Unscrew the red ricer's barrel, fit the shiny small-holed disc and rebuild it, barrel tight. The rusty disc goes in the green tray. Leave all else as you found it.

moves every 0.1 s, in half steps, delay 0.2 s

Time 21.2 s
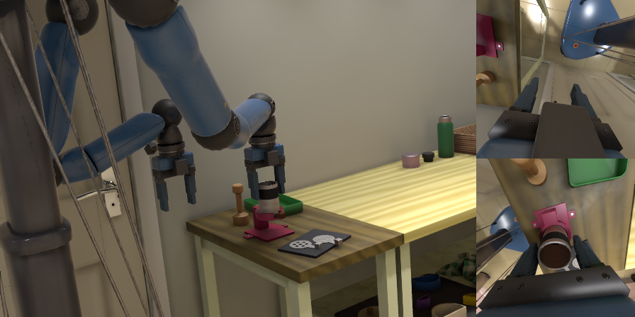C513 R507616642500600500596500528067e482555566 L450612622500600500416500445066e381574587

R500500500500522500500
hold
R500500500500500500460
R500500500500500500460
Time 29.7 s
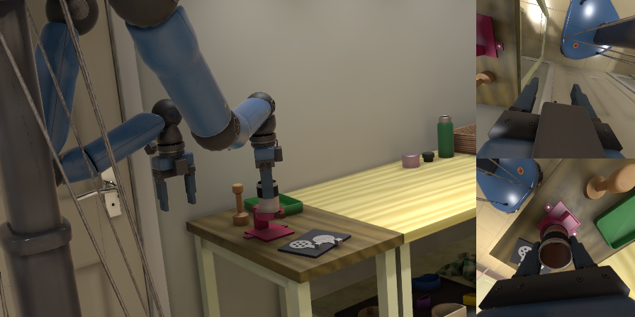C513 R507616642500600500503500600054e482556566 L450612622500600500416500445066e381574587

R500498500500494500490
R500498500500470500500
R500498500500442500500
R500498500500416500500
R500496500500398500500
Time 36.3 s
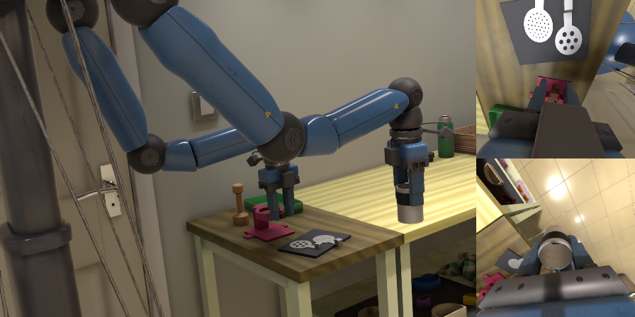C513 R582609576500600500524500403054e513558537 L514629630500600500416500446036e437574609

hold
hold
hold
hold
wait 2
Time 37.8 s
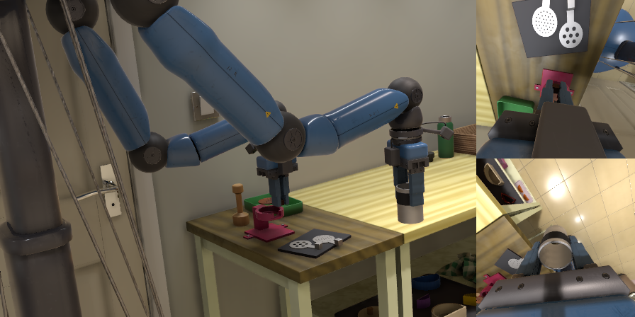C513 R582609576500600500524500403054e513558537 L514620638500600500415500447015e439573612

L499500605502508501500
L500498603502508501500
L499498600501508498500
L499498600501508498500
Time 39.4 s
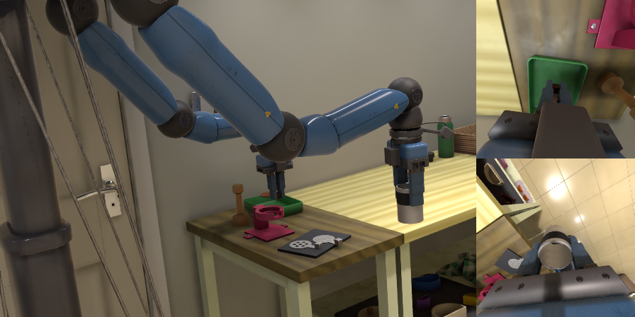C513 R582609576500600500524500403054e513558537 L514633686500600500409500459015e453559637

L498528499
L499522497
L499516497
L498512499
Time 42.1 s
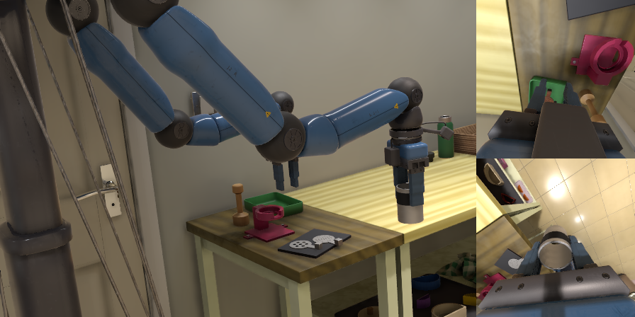C513 R582609576500600500524500403054e513558537 L523620663500600501412500453037e453564625

L537500407498494499500
L537500407500496500500
L538500405500496500500
L535500406498494499500
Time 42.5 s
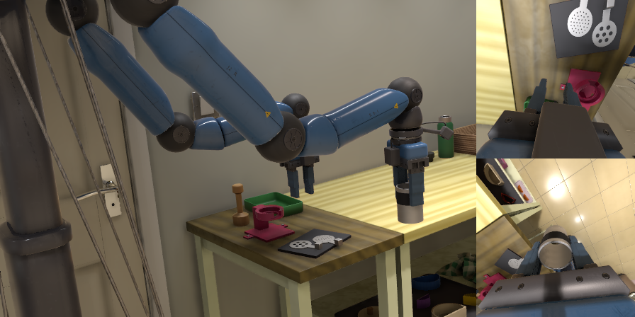C513 R582609576500600500524500403054e513558537 L532620642500600501414500449037e456564617

L535504406498494499500
L536510409500496500500
L535522413500496500500
L532534418498494499500
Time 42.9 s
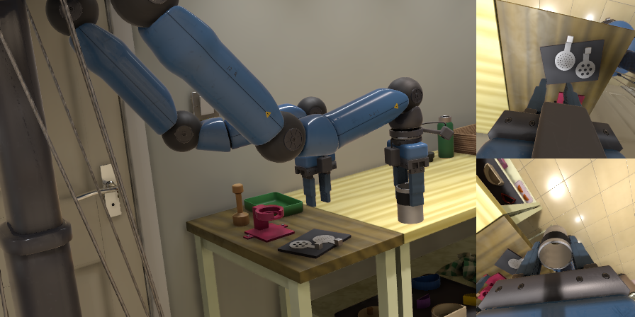C513 R582609576500600500524500403054e513558537 L540621622500600501416500446037e461562609

L528538433
L518532455500498500500
L509520475
hold
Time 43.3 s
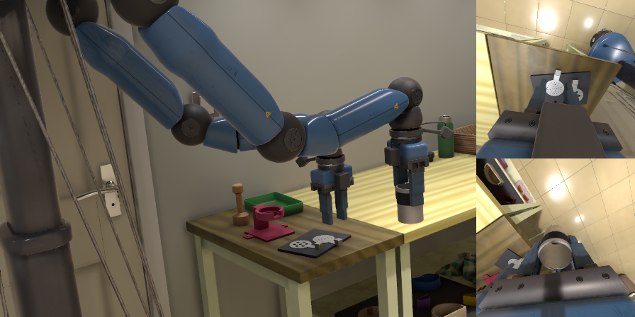C513 R582609576500600500524500403054e513558537 L546629607499600501418500443037e467558603

L498500499
hold
hold
L500516500
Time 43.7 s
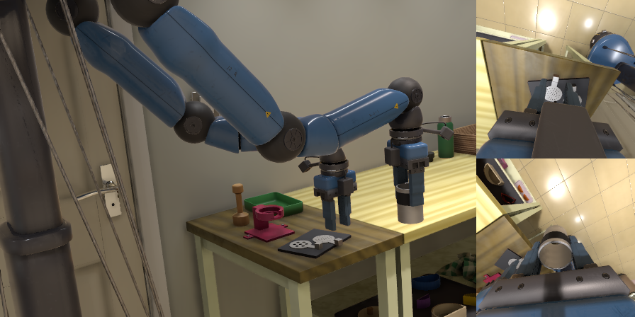C513 R582609576500600500524500403054e513558537 L546630606500600501418500443037e467557603

L500534500
L499538502498498499500
L499534502
L498530499
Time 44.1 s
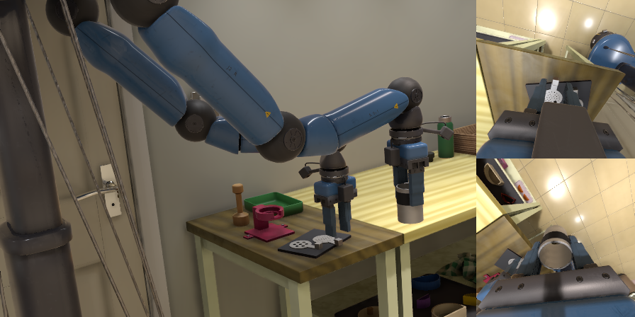C513 R582609576500600500524500403054e513558537 L546636606500600500418500443037e469556603

L498522499
L500512500
hold
hold
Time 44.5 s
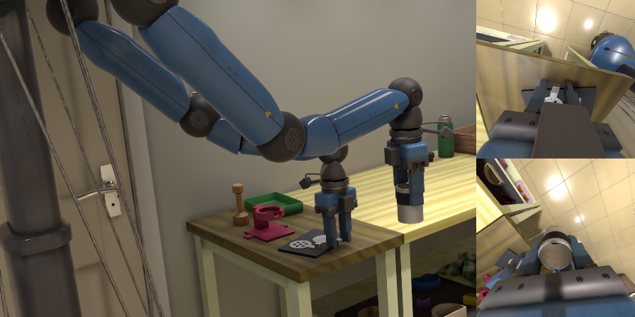C513 R582609576500600500524500403054e513558537 L546641606500600500418500442037e471554603

L498498499500500500464
hold
hold
hold
hold
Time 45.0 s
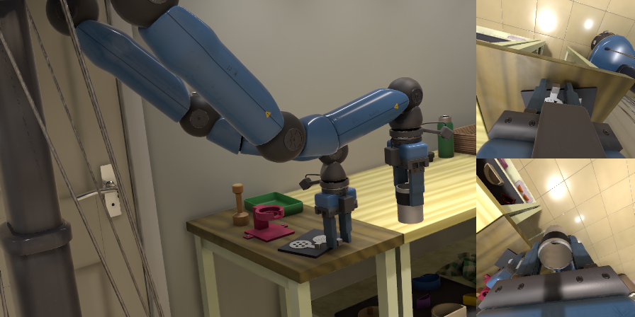C513 R582609576500600500524500403054e513558537 L546641606500600500418500442030e471554603

hold
hold
hold
L500478500
L497456503
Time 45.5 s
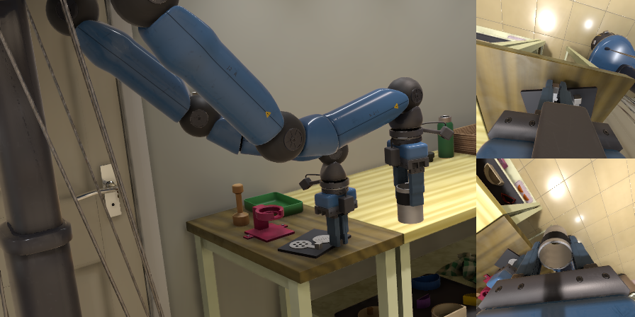C513 R582609576500600500524500403054e513558537 L546641606500600500418500442014e471554603

L481434513
L463420525500502500500
L444424541
L431442552502502501500
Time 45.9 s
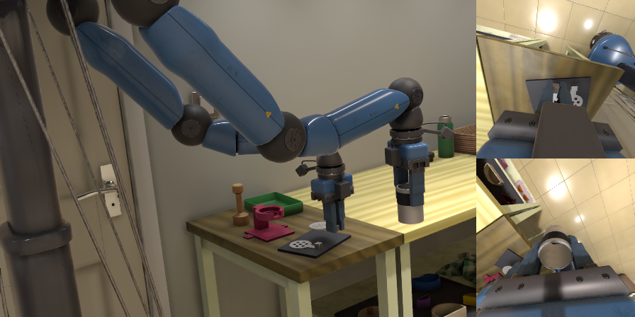C513 R582609576500600500524500403054e513558537 L542628609501600500418500443014e462561604

L420466561501504503500
L417486563
L419500562499502502500
L427506555
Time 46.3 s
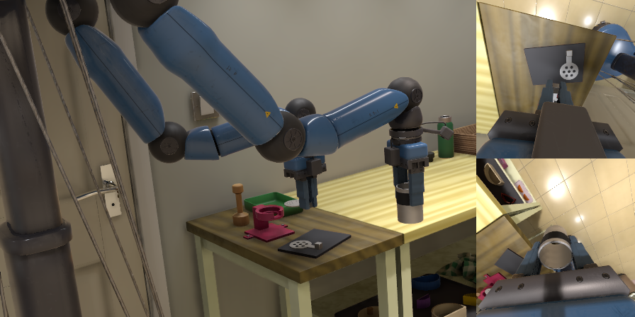C513 R582609576500600500524500403054e513558537 L526619621500600500417500445014e447570608

L448516538502502501500
L471522520
L490516508
hold
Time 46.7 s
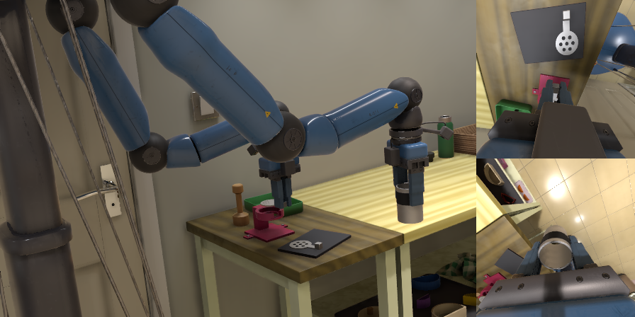C513 R582609576500600500524500403054e513558537 L514622630500600500416500446014e438574609

hold
hold
L498506499
L498514499
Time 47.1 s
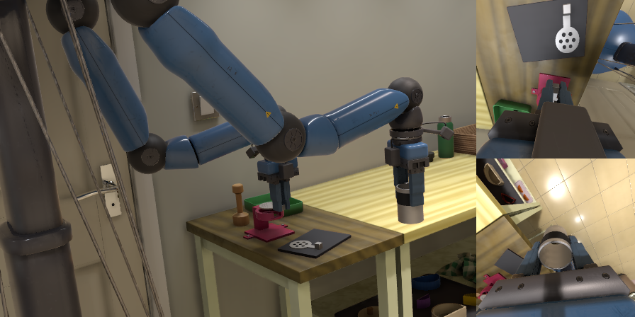C513 R582609576500600500524500403054e513558537 L514623630500600500416500446014e438574609

L498518499
L500518500
L500516500
L498514499
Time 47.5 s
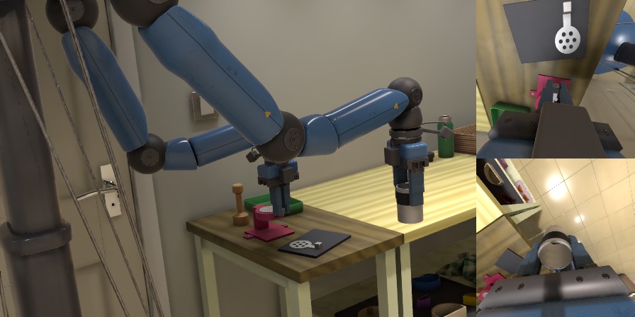C513 R582609576500600500524500403054e513558537 L514627630500600500416500446014e437574609

L498508499
hold
hold
hold
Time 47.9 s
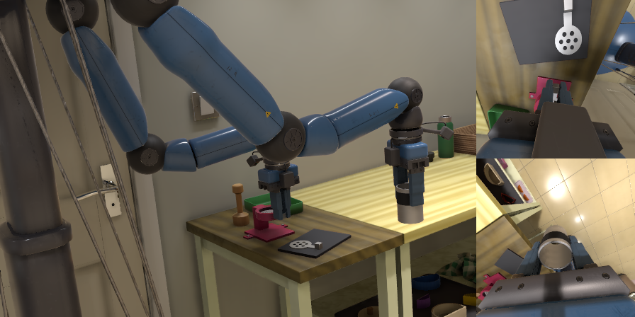C513 R582609576500600500524500403054e513558537 L514629630500600500416500446014e437574609

L498502499498500499522
hold
hold
hold
L500502500500500500500
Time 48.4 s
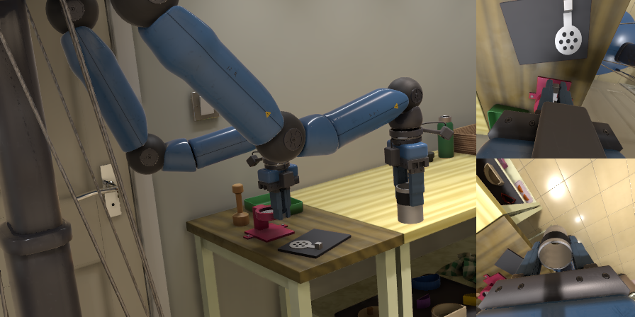C513 R582609576500600500524500403054e513558537 L514629630500600500416500446015e437574609

hold
R490498507500498500500 L500488500
R476498520500494500500 L500468500
R456498539500486500500 L489450500499494497500
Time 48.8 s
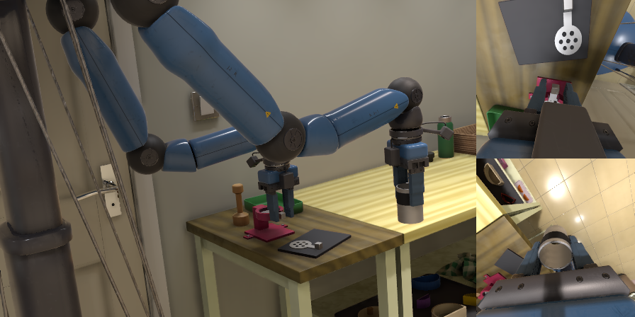C513 R582609576500600500524500403054e512558537 L514629630500600500416500446036e437574609

R435498556500480500500 L470438499495484496500
R420498567500478500500 L441446500494476495530
R415496572500476500500 L413468503494474495500
R416496570500474500500 L396486502494476493500
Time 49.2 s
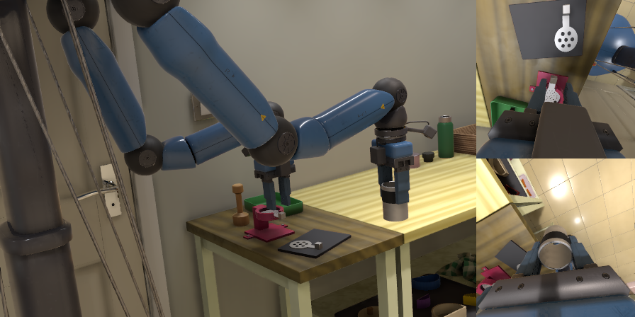C513 R571609586500600500535500406054e505562540 L510618630503600498421501439036e431576608

R418496571500474500500 L393492500494476493500
R418498571500476500500 L395494499494476495500
R418498571502476501500 L397494500495476496500
R419498569501476503500 L397492500495476496500
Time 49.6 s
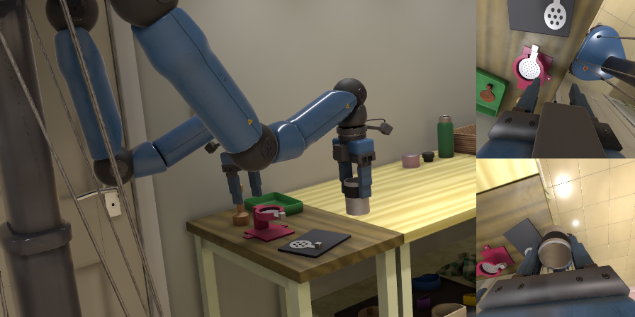C513 R553608602501600500552499415054e497563546 L488614631509599494434502425066e410579602

R419498569499476502500 L398492503494478495500
R418498571500474500500 L414494501495480496500
R417498572502474501500 L438496501496486498500
R420496571502476501500 L463496499498492499500
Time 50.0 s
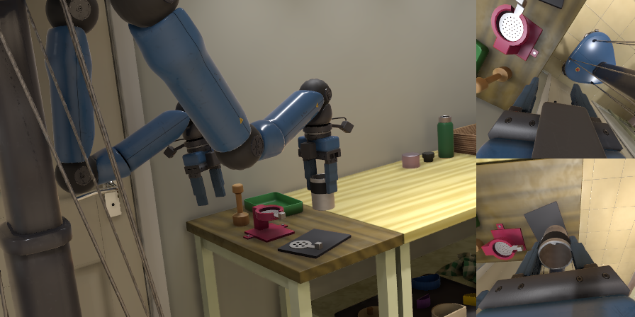C513 R535608617500600499567499426054e490562553 L466612631514599492448501415066e393577590

R422496572500476500500 L487498501
R423500569500476500500
R431502561500478500500
R447510544502484501500
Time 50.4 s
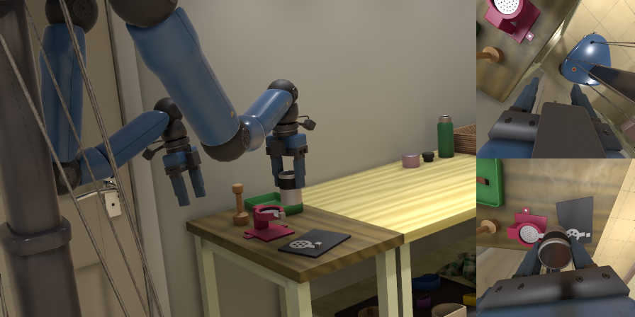C513 R517608633500600500580499440054e484558562 L459612631516598492453500412066e391576586

R470518524502492501500
R488518508
R497510501
L501500498
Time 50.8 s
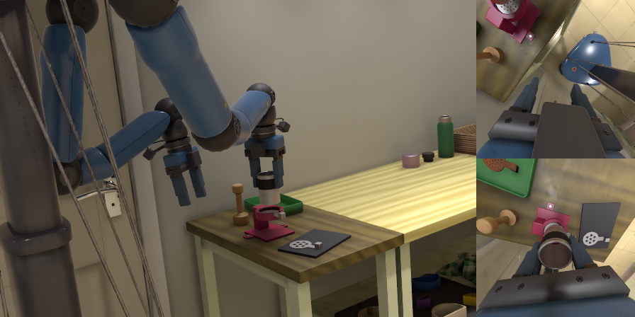C513 R507611642500600500586500449054e482556566 L459612631515598492453500412066e391576587

hold
hold
R500504500
R500510500
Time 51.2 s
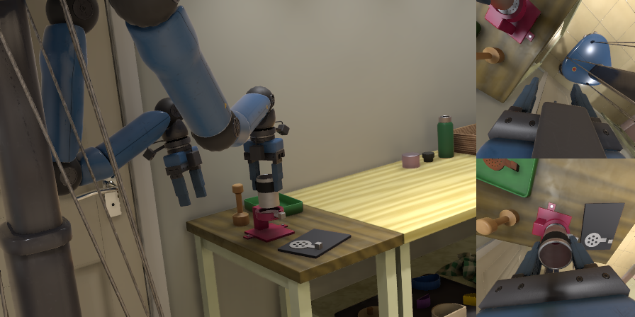C513 R507612642500600500586500448054e482556566 L459612631515598492453500412066e391576587

R500512500
R500510500
R500510500
R498510499
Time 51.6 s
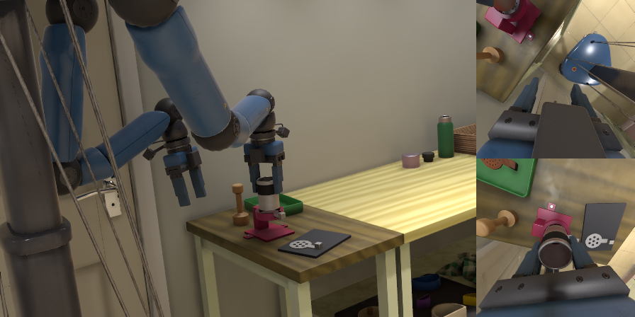C513 R507614642500600500586500448054e482556566 L459612631515598492453500412066e391576587

R500506500
hold
hold
R500506500500526500500 L501500503500488496500
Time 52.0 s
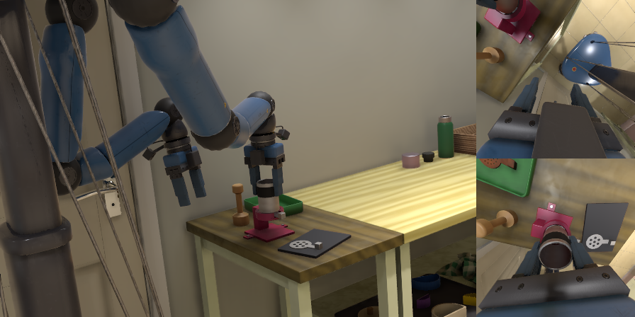C513 R507615642500600500586500448054e482555566 L459612631515598492453500412066e391576586

R500506500500556500500 L503500503500478491500
R500506500500582500500 L504498502500472489500
R500506500500600500500 L504498502501468487500
R500506500500608500500 L505498504501466487500
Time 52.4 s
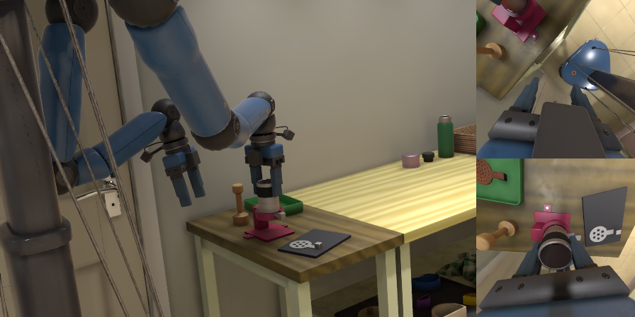C513 R507615642500600500561500421054e482555566 L459612631522597495465503406066e388575584

R500504500500610500500 L503500503501466487500
R500504500500610500500 L503500503503468488500
R500504500500610500500 L503498503501468487500
R500504500500610500500 L503498503501466487500
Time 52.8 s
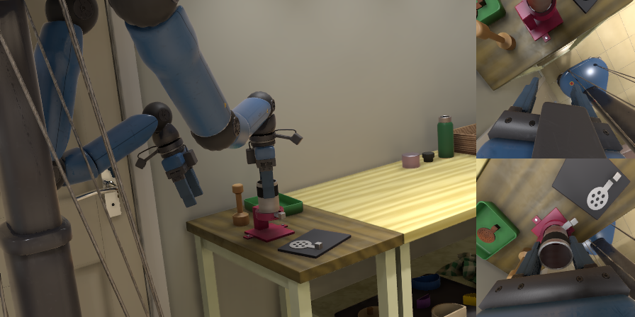C513 R507615642500600500484500401054e482555566 L460612632531595503491506401066e383572579

R500504500500610500500 L502498505501466487500
R500504500500610500500 L502498505501468487500
R500504500500610500500 L503498503501468487500
R500504500500610500500 L503500503501466487500
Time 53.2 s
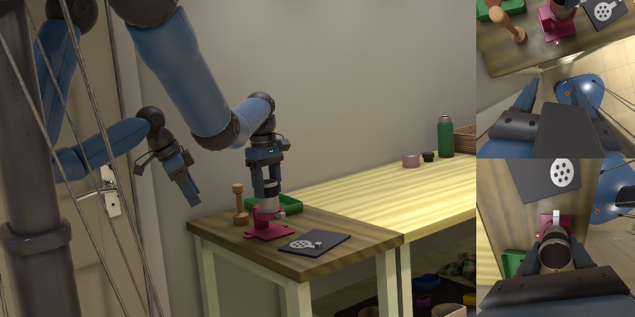C513 R507616642500600500417500445054e482555566 L460611633538592512517506402066e377569575

R500504500500610500500 L502500505501466487500
R500504500500610500500 L500498504503468488500
R500504500500610500500 L502498505503468488500
R500504500500610500500 L501498503501466487500
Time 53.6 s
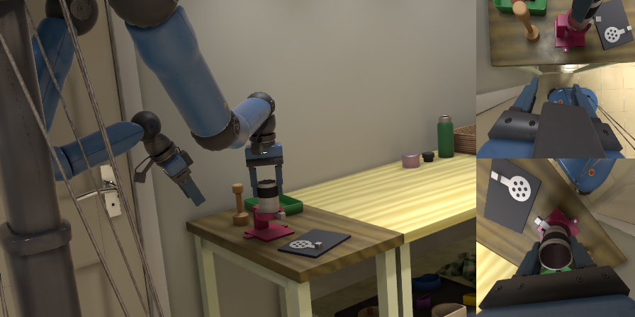C513 R507616642500600500403500524054e482556566 L461611633542588524542505409066e370566576

R500504500500610500500 L500498504501466487500
R500504500500610500500 L500498504500472489500
R502504501500610500500 L501500503500478491500
R502504501500610500500 L501500503501486494500
